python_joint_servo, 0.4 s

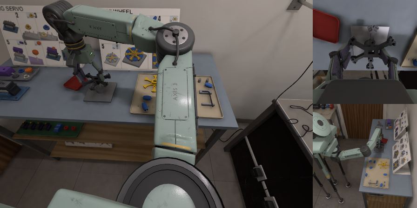R joints -1 109 -88 84 -71 94 -103, 621 398 89, 0 0 -100, 17 -99 0, 79. Torso joints 606. Base. Camera 230 16 489, 60 13 -79, 21 -98 0
arm.servo_j([-0.022, 1.901, -1.541, 1.472, -1.245, 1.634, -1.803])
arm.gripper.move(0.079)
torso.move(0.606)
base.move(0.000, 0.000, 0.000)

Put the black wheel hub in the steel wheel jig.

arm.servo_j([-0.014, 1.894, -1.543, 1.502, -1.251, 1.621, -1.787])
arm.gripper.move(0.070)
